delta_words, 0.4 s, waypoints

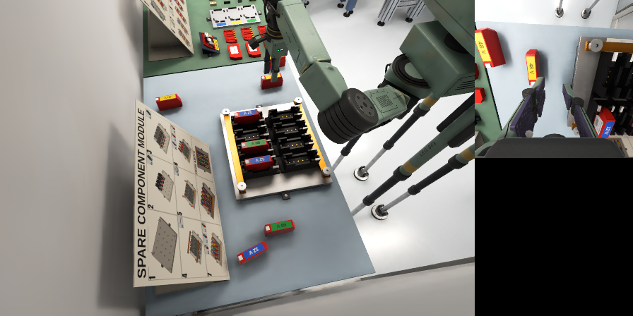R 109 617 680, 0 100 -1, 23 -1 -97, 32. Base. Camera 1596, -1 87 49, 100 2 0

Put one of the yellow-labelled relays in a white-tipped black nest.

R right 13 down 30 away 56 tipaway 1
